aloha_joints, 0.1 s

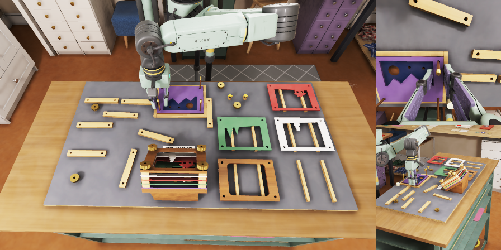R joints -43 110 70 132 63 90 -79, 510 -161 902, 1 -1 -100, -23 -97 1, 25. Torso joints 576. Base. Camera 997 -160 1508, -52 10 -85, 22 98 -2
[-0.745, 1.917, 1.226, 2.301, 1.098, 1.571, -1.383, 0.21, 0.576, 0.000, 0.000, 0.000]

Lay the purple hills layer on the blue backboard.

[-0.745, 1.917, 1.226, 2.301, 1.098, 1.572, -1.383, 0.27, 0.576, 0.000, 0.000, 0.000]
